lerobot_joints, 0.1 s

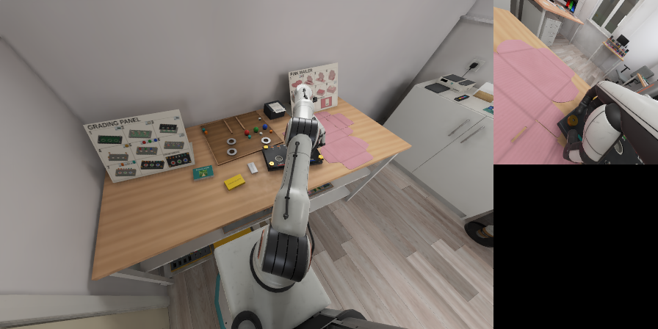R joints 38 65 41 -71 123 90, 519 -507 36, -1 -1 -100, -98 -20 1, 24, tips 24 34 155, 24 96 156, 9 62 103, -14 58 88, -31 56 82. Torso joints 471. Base. Camera 12 124 732, 58 -25 -78, -40 -92 0
{"j1.pos": 38.0, "j2.pos": 65.3, "j3.pos": 40.7, "j4.pos": -70.6, "j5.pos": 122.9, "j6.pos": 90.1, "grip.pos": 17, "thumb_x.pos": 23.6, "thumb_y.pos": 33.9, "thumb_z.pos": 154.6, "index_x.pos": 24.2, "index_y.pos": 95.9, "index_z.pos": 155.8, "middle_x.pos": 8.6, "middle_y.pos": 62.1, "middle_z.pos": 103.4, "ring_x.pos": -14.1, "ring_y.pos": 58.4, "ring_z.pos": 88.0, "little_x.pos": -30.8, "little_y.pos": 55.8, "little_z.pos": 81.7, "t1.pos": 470.9, "forward.pos": 0.0, "left.pos": 0.0, "turn_left.pos": 0.0}

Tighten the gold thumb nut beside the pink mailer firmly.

{"j1.pos": 38.0, "j2.pos": 65.4, "j3.pos": 40.7, "j4.pos": -70.6, "j5.pos": 122.9, "j6.pos": 90.1, "grip.pos": 15, "thumb_x.pos": 23.6, "thumb_y.pos": 37.9, "thumb_z.pos": 154.6, "index_x.pos": 24.2, "index_y.pos": 96.2, "index_z.pos": 156.0, "middle_x.pos": 8.4, "middle_y.pos": 61.9, "middle_z.pos": 104.6, "ring_x.pos": -14.1, "ring_y.pos": 57.4, "ring_z.pos": 94.0, "little_x.pos": -29.8, "little_y.pos": 55.8, "little_z.pos": 84.7, "t1.pos": 470.8, "forward.pos": 0.0, "left.pos": 0.2, "turn_left.pos": 0.0}
